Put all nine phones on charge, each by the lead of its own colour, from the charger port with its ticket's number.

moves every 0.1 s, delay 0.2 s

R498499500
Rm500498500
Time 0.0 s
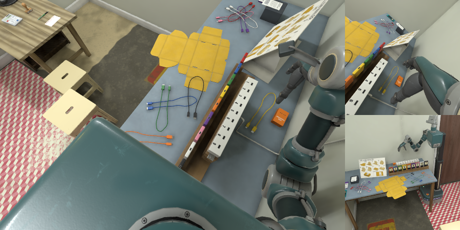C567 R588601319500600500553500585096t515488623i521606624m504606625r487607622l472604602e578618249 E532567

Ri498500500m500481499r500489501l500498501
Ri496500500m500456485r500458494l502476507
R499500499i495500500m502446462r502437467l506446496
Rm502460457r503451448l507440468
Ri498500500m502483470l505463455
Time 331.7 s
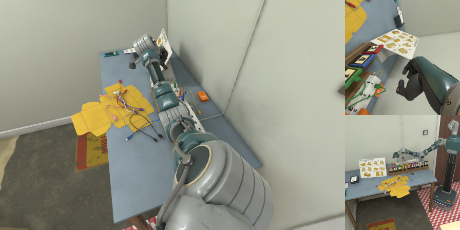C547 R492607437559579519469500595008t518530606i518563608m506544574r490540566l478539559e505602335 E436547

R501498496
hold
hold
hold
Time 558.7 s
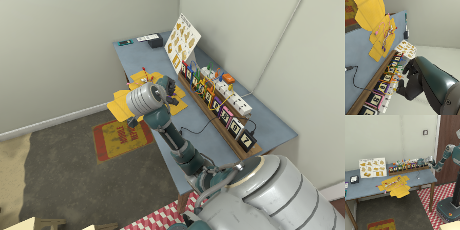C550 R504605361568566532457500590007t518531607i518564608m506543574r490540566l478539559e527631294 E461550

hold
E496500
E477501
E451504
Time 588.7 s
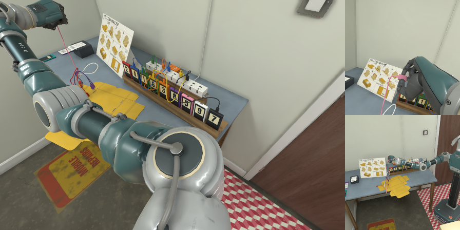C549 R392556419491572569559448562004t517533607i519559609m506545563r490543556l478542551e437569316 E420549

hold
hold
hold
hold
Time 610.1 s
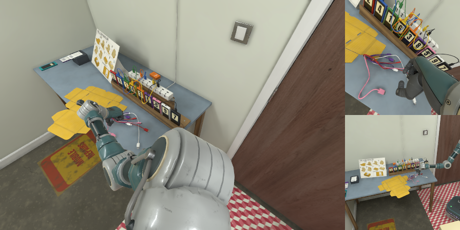C549 R425672389498600501554500584013t517527605i518566606m506543573r490540565l478539559e464621300 E420549

R545517514495500492500
R536521510496500493500
R527523506497500495500
R518524501498500496500
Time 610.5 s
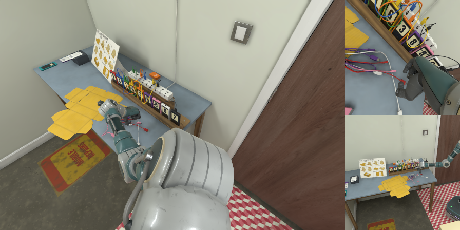C549 R448681397510599493554500584016t517525606i517569607m506543574r490540566l478539560e474623307 E420549

R510521499
R504512498
hold
hold
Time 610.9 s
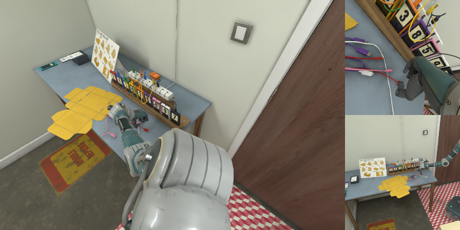C549 R454690398515598491554500584016t517525606i517569607m506543574r490540566l478539560e476623310 E420549

R501499498
hold
R505502496
R511506491499500500500
R516511487
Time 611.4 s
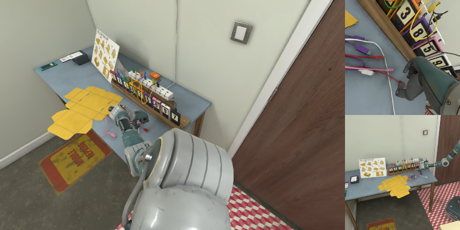C549 R454691398515599491554500584016t517525606i517569607m506543574r490540566l478539560e476623310 E420549

R517514486500499499500
R514515489500499499500
R507515493
R503511497
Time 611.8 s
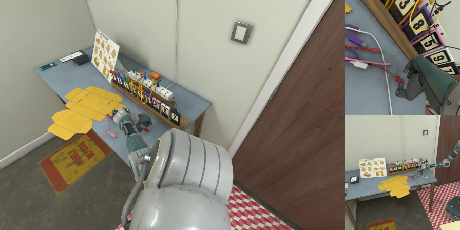C549 R460696394516598490553500585016t517525606i517569607m506543574r490540566l478539560e481627305 E420549

hold
hold
Rt500503500i500498501
Rt501505500i501496501
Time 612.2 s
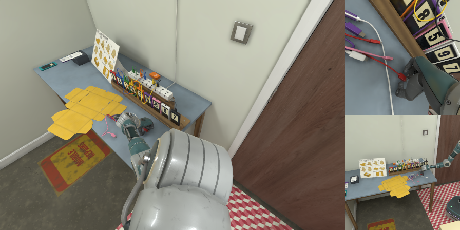C549 R461700393516598490553500585016t517525606i517569607m506543574r490540566l478539560e481627306 E420549

Ri501495501
Ri500495500
Ri500495500
Rt500501500i501495500
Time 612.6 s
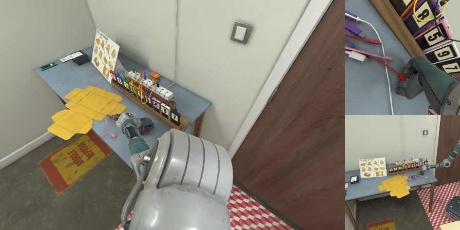C549 R461700393516598490553500585009t518530607i518564608m506543574r490540566l478539560e481627306 E420549

Rt500502500i501495500
Rt500503500i501495500
Rt500500499i500499499
Rt500504498i500497498m500500498r500500498l501500498
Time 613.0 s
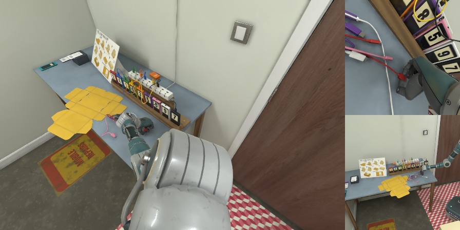C549 R461699393516598490553500585005t518531607i519559608m506543574r490540566l478539560e481627306 E420549

Rt501507496i501494496m500500497r500500497
Rt501508497i501493497m500500497r500500497l501500497
Rt500508496i501491496m500500497r500500497
Rm500500497r500500497l501500497
Rm500500497r500500497
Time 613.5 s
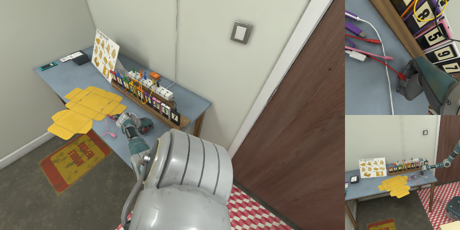C549 R461700393516598490553500585004t518532606i518559607m506543571r490540563l479539557e481627306 E420549

Rt500505497i501494497m500500497r500500497l500500498
Rt500503499i501496499m500500497r500501497l500500498
R500498499t500503498i501494498m500500497l500501498
R497492502t500507497i501492496m500501498
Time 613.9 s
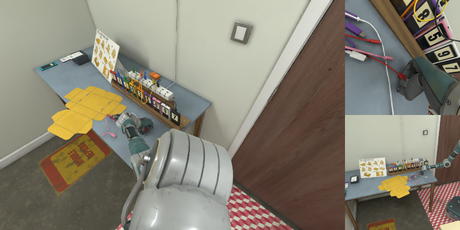C549 R461700393516598490553500585004t518533606i518559608m507544567r490540559l479539554e481627306 E420549

R493483506t500508496i502491495m500501498r499501499l500501499
R487472510502499500500m500501498l500501499
R483464512503499499500t500509496i502490495r500501499
R478456516506499497500r500501499l500501499
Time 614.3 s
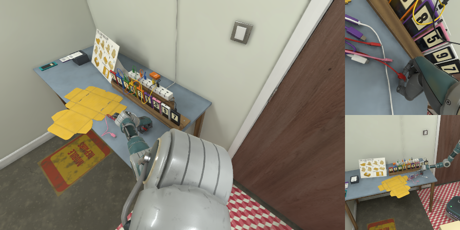C549 R459695395516598490553500585004t518533606i519559608m507545564r490541558l479540552e479626307 E420549

R474450518508500495500
R470448518509499494500
R468447517509498496500
R467447515509498498500
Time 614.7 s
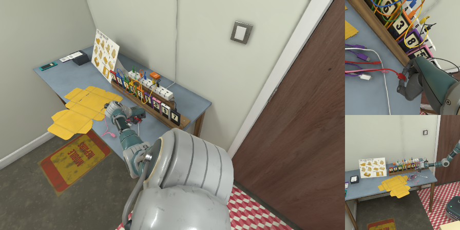C549 R449677402521598499552490585004t517533607i518559608m507545563r490542557l478542551e472620311 E420549

R466447513509498499500
R466448511509497499500
R466448510509497499500
R468446508510497498500
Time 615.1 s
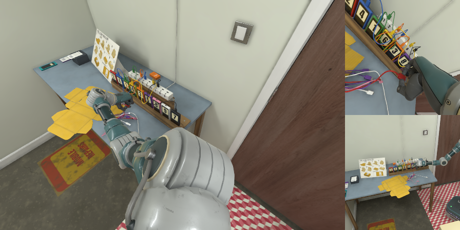C549 R435655409524596512549477584004t517533607i518559608m507545563r490542557l478542551e463612315 E420549

R471446507510497497500
R475449504509498496500t502509496i502489494r500501499
R478453503508498496500t502511494i502487492
R482459502507498497500t502514493i503485491
